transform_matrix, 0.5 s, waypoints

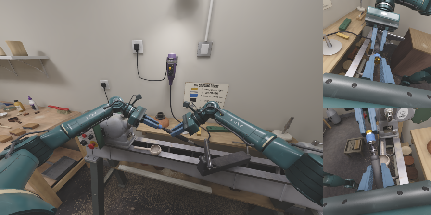R 542 106 170, -17 75 -64, 97 22 0, 20. L 523 192 210, 17 -87 -47, -98 -20 1, 15. Base. Head 18 26. Camera 117 29 512, 86 28 -43, 31 -95 0
right matrix: -0.138 0.975 -0.175 0.542 0.621 0.222 0.752 0.106 0.772 -0.005 -0.636 0.170; gripper: 0.020
left matrix: 0.098 -0.981 0.170 0.523 -0.457 -0.196 -0.868 0.192 0.884 0.007 -0.467 0.210; gripper: 0.015
base: 0.000 0.000 0.000
head: 0.317 0.448

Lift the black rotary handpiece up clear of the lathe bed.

right matrix: -0.140 0.974 -0.177 0.543 0.623 0.226 0.749 0.103 0.769 -0.005 -0.639 0.168; gripper: 0.000
left matrix: 0.094 -0.980 0.174 0.524 -0.458 -0.198 -0.867 0.190 0.884 0.002 -0.468 0.208; gripper: 0.030
